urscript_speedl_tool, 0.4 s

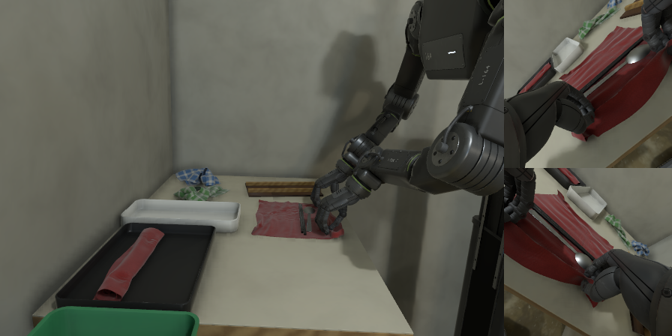R 225 363 1028, -1 100 -3, -100 -1 7, 0, tips 14 38 100, 17 50 103, 4 51 103, -11 51 102, -23 53 92. L 210 363 868, 0 100 4, 99 0 -11, 0, tips 14 -39 99, 17 -49 103, 4 -50 103, -10 -51 102, -23 -53 92. Base. Camera 373, 1 24 97, 100 -2 0

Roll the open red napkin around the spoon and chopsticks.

speedl(in_tool([0.002, 0.006, -0.001, 0.00, 0.00, 0.00]), a=5) # right
rq_move(255) # right
set_thumb([0.000, 0.006, -0.001]) # right
set_index([0.001, -0.004, -0.002]) # right
set_middle([0.000, -0.007, 0.000]) # right
set_ring([0.000, -0.005, 0.000]) # right
set_little([0.000, -0.006, 0.000]) # right
speedl(in_tool([0.002, -0.005, 0.001, 0.00, 0.00, 0.00]), a=5) # left
rq_move(255) # left
set_thumb([0.000, -0.009, -0.002]) # left
set_index([-0.001, 0.008, -0.001]) # left
set_middle([0.000, 0.008, 0.001]) # left
set_ring([0.000, 0.007, 0.000]) # left
set_little([0.000, 0.007, 0.000]) # left
set_base([0.000, 0.000, 0.000])
